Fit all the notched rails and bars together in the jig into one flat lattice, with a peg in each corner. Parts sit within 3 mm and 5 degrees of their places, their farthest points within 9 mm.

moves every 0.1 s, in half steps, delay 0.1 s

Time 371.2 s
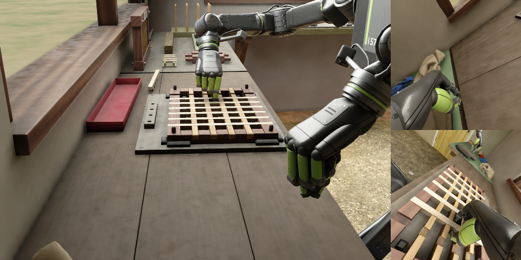C521 R514588545500600499502499400015t515526624i515568625m507544564r490542558l478541552e572541609 L540572381501600501598499521000t514462623i519451625m506456568r490459560l479460555e634518355

R497448508499506502500m500500506l500499506
R490434520499512502500m499500506r500499505
R479446537502522501500m499499503r500500502
R470468552501530498500m500500502r500500502l501500501
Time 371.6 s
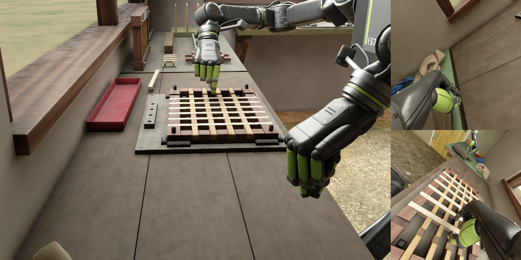C521 R512578546499600499498499400019t515523624i515570625m507543572r490541564l478539558e572538610 L540572381501600501598499521000t514462623i519451625m506456568r490459560l479460555e634518355

R463486559500536500500
R462494561500536500500 Li500497500
R462498561500536500500e513478510 Li500497500
R462498561500538500500e511478509 Li500497500
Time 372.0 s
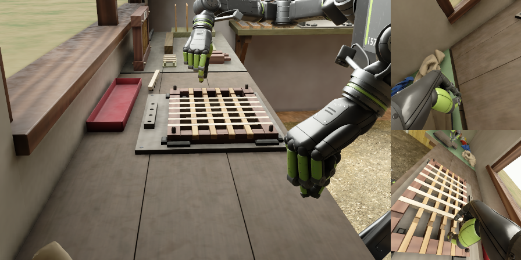C521 R504574558500600500474500404019t515523624i515570625m507543574r490541566l479539559e575534612 L540572381501600501598499521000t514462623i519451625m506456568r490459560l479460555e634518355

R463498559501538503500e510488506 Li500498500
R463498559502536501500e510496504
R462498561500536500500
R462498561500538500500
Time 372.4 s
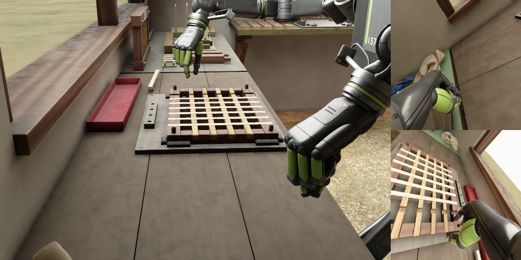C521 R496574571500600500448500415019t515523624i515570625m507543574r490541566l479539559e577531614 L540572381501600501598499521000t514462623i519451625m506456568r490459560l479460555e634518355

R462498561502538501500
R462496561502536501500
R461496558500536500500
R463498559500536500500
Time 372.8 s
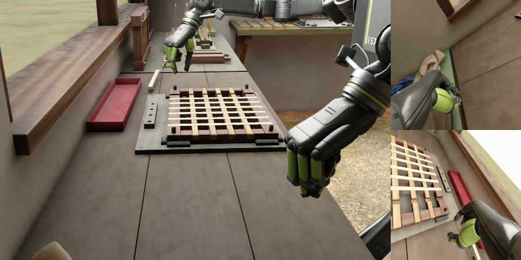C521 R487574584500600500427500432019t515523624i515570625m507543574r490541566l479539559e576531613 L540572381501600501598499521000t514462623i519451625m506456568r490459560l479460555e634518355

R463498559502538501500
R463498559502538501500
R463498559502536501500
R462498561500536500500
